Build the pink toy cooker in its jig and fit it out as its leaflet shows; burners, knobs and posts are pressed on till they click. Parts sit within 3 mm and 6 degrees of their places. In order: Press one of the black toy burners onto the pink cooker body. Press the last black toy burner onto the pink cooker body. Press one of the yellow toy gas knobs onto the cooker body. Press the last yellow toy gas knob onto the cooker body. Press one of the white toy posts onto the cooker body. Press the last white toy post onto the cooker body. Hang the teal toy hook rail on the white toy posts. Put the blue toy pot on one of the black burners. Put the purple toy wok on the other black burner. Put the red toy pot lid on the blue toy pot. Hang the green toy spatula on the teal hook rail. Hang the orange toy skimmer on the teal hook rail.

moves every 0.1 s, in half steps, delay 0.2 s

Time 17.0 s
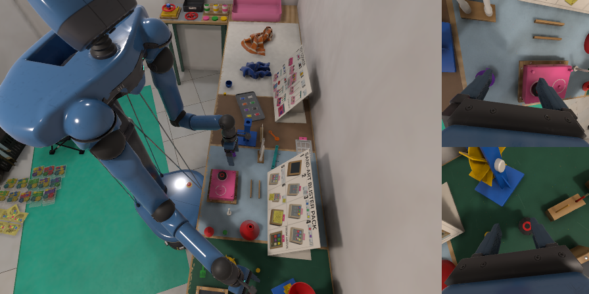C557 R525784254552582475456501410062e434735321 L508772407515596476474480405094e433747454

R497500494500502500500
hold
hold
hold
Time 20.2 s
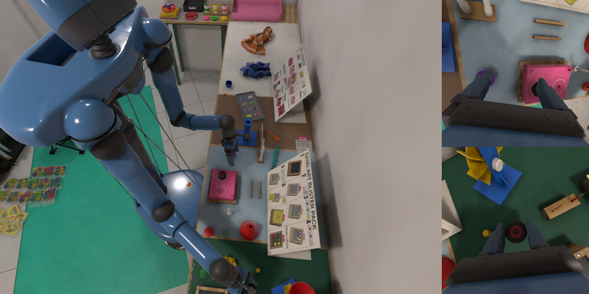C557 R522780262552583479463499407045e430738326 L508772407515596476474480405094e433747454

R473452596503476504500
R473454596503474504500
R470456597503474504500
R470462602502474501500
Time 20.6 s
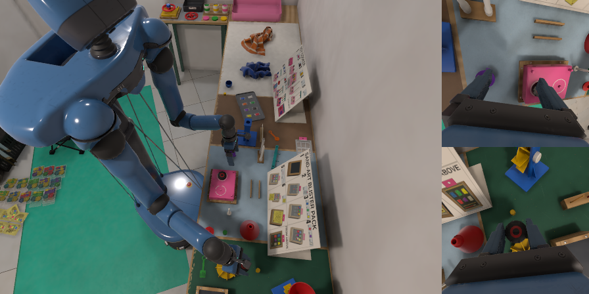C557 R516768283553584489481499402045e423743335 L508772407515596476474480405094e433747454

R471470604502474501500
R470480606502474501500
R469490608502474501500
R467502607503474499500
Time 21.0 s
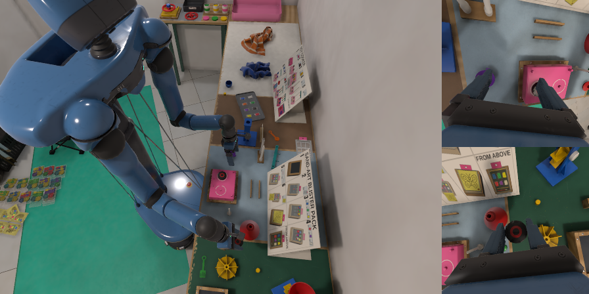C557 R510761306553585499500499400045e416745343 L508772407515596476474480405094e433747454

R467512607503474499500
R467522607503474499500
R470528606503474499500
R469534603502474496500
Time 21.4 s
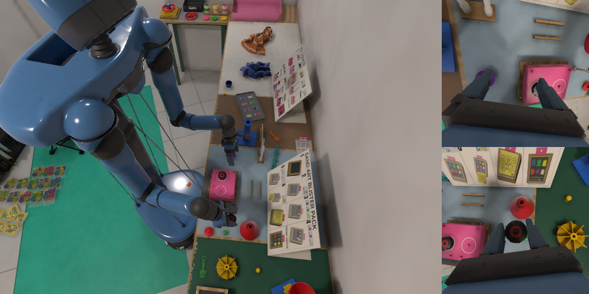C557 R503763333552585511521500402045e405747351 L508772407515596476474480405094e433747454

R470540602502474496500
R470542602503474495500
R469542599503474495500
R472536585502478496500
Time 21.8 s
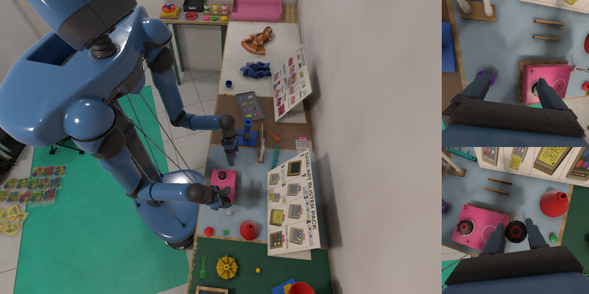C557 R497771355551583522540500408045e392747354 L508772407515596476474480405094e433747454

R478530565504484497500
R487528538504490497500
R494526515
R496516503500498500500
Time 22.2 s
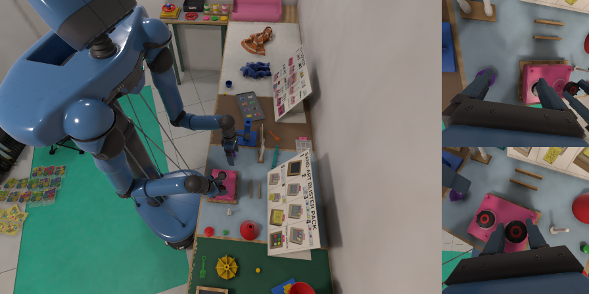C557 R494777368550582528549500413045e385746353 L508772407515596476474480405094e433747454

hold
hold
hold
R496510500
R493516501
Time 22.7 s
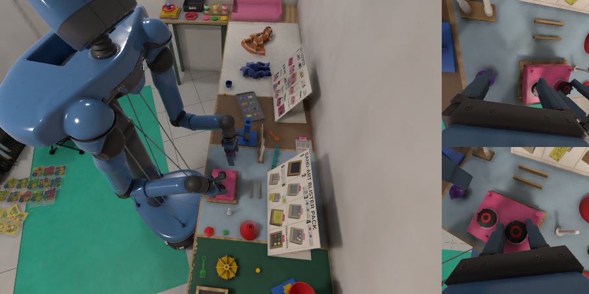C557 R494779368550582528549500413045e384746353 L508772407515596476474480405094e433747454

R493516501
R496514498
R497512496
R497516496
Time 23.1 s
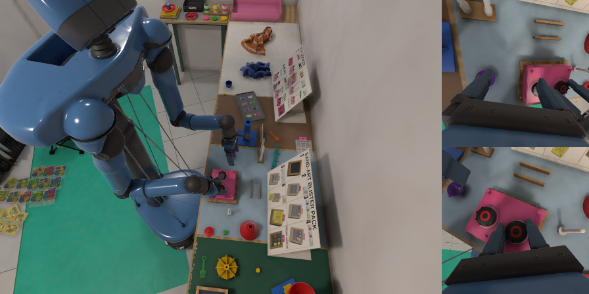C557 R493781368550582528549500413045e383746353 L508772407515596476474480405094e433747454

R499514497
R497516496
hold
hold
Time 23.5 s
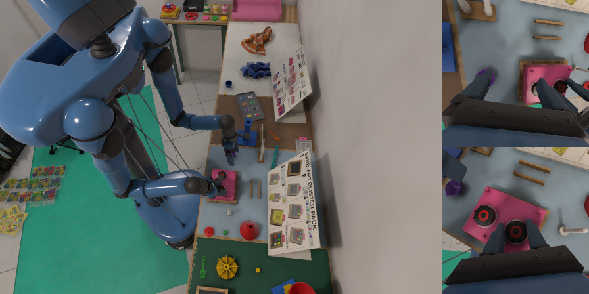C557 R493783368550582528549500413045e383745353 L508772407515596475474480405094e433747454

hold
R496510498
R498506499500500500510
R498506499500500500509
hold
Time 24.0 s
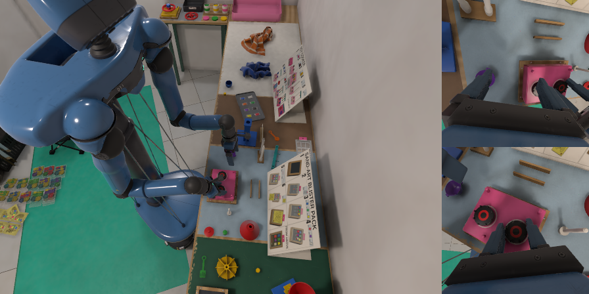C557 R493783368550582528549500413045e382745353 L508772407515596476474480405094e433747454

R498504499
R498500499
R498480499500502500500
R500458491500504500486
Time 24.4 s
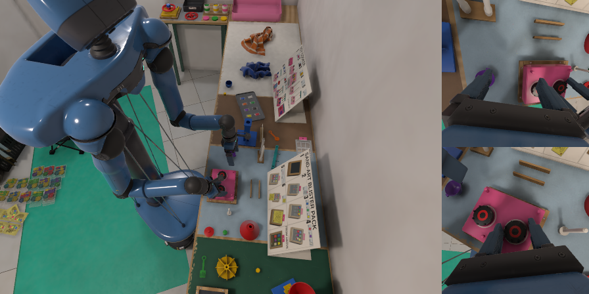C557 R493783368550582528549500413054e383745353 L508772407515596476474480405094e433747454

R509456464500508500500
R522464437500512500500
R532472417499516502500
R536474404499520502500
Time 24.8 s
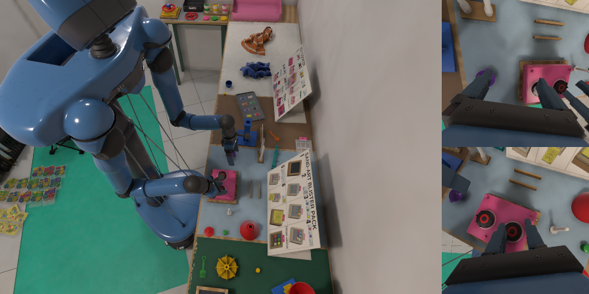C557 R495774362552582525544500410040e386746354 L508772407515596476474480405094e433747454

R537476398500522500500
R537478398498522499500
R537482398498522499500
R537488398498524499500
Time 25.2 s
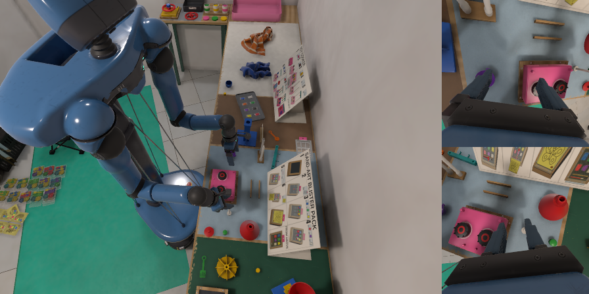C557 R505767338555582516528500404040e399747353 L508772407515596476474480405094e433747454

R537494398499524497500
R537500398499522497500
R538506396499522497500
R538512396499524497500
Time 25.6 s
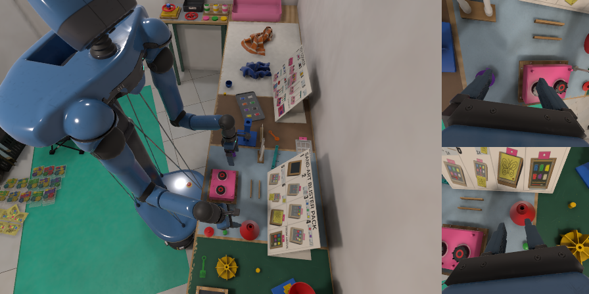C557 R512766318558581507513499401040e410747347 L508772407515596476474480405094e433747454

R537518398498524495500
R536524399498522495500
R537528402500522496500
R540534406500522496500
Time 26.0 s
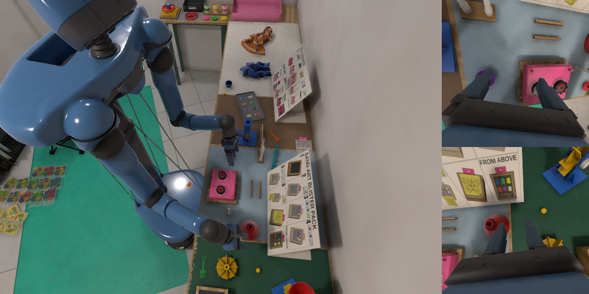C557 R521769296560580497496499400040e420744339 L508772407515596476474480405094e433747454

R544544419498522495500
R544552437498520495500
R535548464500516496500
R523538485500510496500
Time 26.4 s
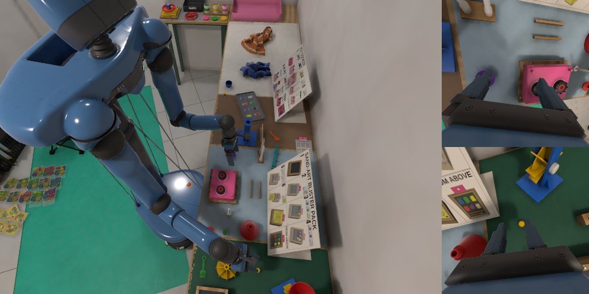C557 R531779277562578487479500402040e429740331 L508772407515596476474480405094e433747454

R510522498499506497500
hold
R497502501
hold
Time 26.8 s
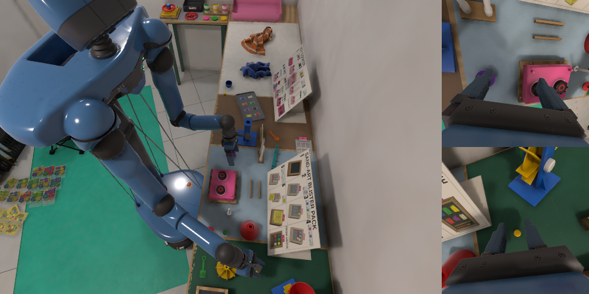C557 R534783276562577484475500403040e431739331 L508772407515596476474480405094e433747454

hold
hold
R498524499
R498544499500498500500
R498548499
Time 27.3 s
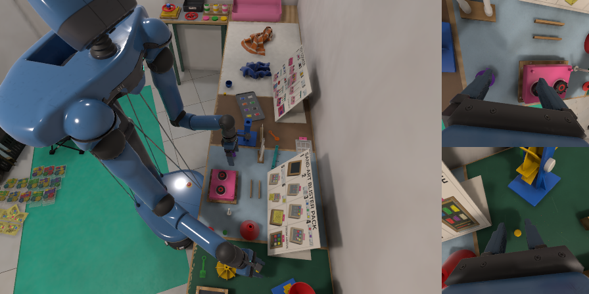C557 R534785276562577484475500403040e431739331 L508772407515596476474480405094e433747454

R497540496
R496524498
hold
hold
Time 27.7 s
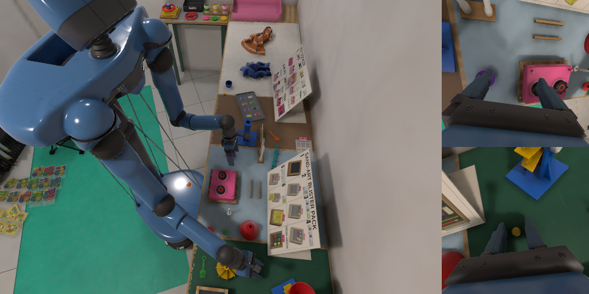C557 R534793276562577485476500403040e431739330 L508772407515596476474480405094e433747454

R498500499500500500460
hold
hold
hold
hold
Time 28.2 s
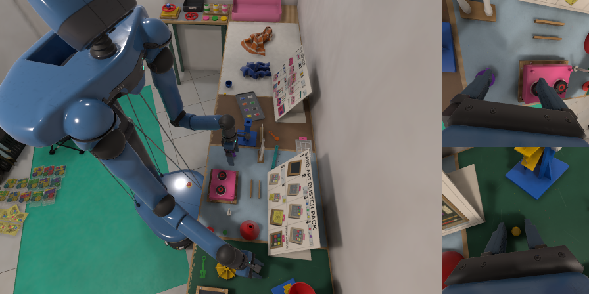C557 R534793276562577485476500403029e431739330 L508772407515596476474480405094e433747454

hold
hold
hold
R498478499500498500500
R496454503500496500500
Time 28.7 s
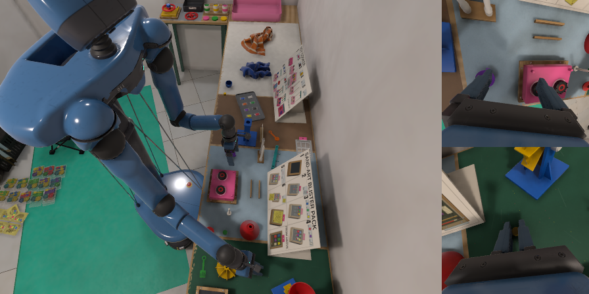C557 R534792277562577485476500403017e431739330 L508772407515596476474480405094e433747454

R485446524500494500500
R473450551501490503500
R465450572501484503500
R458450584501480503500
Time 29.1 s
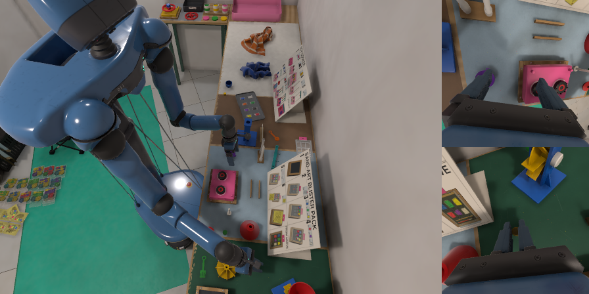C557 R531782282562577487481500402017e428741334 L508772407515596476474480405094e433747454

R457450588501478503500
R457450588501476503500
R456452590501476503500
R455456591501478503500
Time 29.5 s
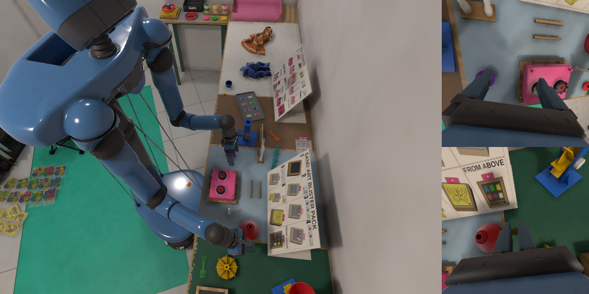C557 R522770301562578497496499400017e418745342 L508772407515596476474480405094e433747454

R454462593502478501500
R453470595502478501500
R453480599502478501500
R452490601502476501500
